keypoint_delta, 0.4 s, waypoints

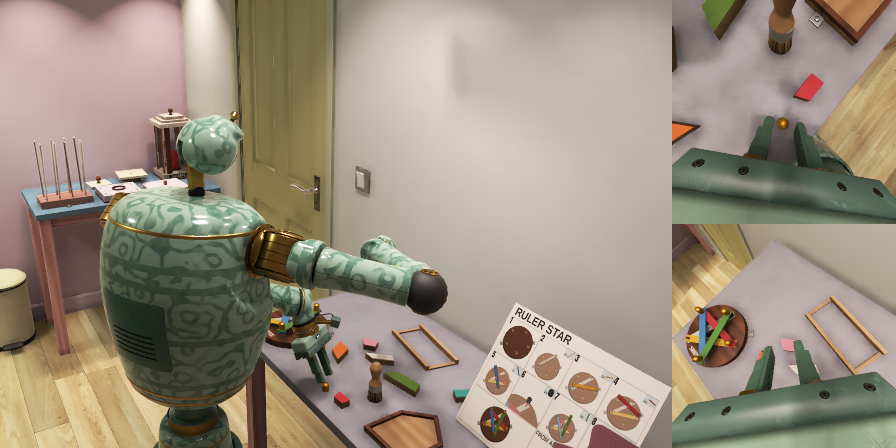R 122 762 1550, 2 81 59, 100 1 -4, 28. L -15 923 1378, 36 91 -19, -48 0 -88, 30. Base. Camera 970, 1 34 94, 100 -2 0

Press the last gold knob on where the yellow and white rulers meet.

R500500500500500500500500500 L505526498501499500501499500 B500500500
